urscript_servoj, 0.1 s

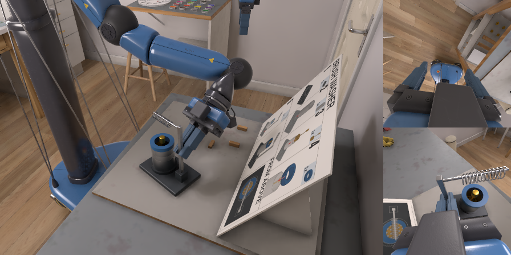R joints 15 33 50 -51 -104 109, 490 -498 111, -50 -64 -58, -79 61 1, 7. L joints -13 39 72 0 -112 13, 632 87 201, 0 0 -100, 0 -100 0, 94. Torso joints 775. Base. Camera 567 -976 567, -9 78 -62, 99 11 0
servoj([0.2602, 0.5762, 0.8749, -0.8871, -1.8213, 1.9021]) # right
rq_move(236) # right
servoj([-0.2284, 0.6851, 1.2652, -0.0002, -1.9506, 0.2283]) # left
rq_move(0) # left
set_torso([0.775])
set_base([0.000, 0.000, 0.0000])

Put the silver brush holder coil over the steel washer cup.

servoj([0.2585, 0.5822, 0.8472, -0.8817, -1.8091, 1.9200]) # right
rq_move(255) # right
set_base([0.000, 0.000, 0.0001])
